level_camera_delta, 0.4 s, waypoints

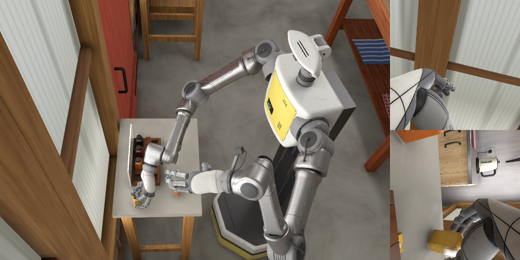R -180 1593 703, -65 70 -31, 43 0 -90, 49, tips 13 19 134, 25 84 135, 7 83 135, -11 43 71. L 30 1030 559, -38 66 66, 90 9 42, 104, tips 9 10 133, 25 -112 135, 7 -113 135, -11 -113 131. Camera 1640, 4 82 56, 100 -5 0

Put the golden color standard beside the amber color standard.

R500500500500500500486t501509500i500493500m500492500r500500500 L500500500500500500500
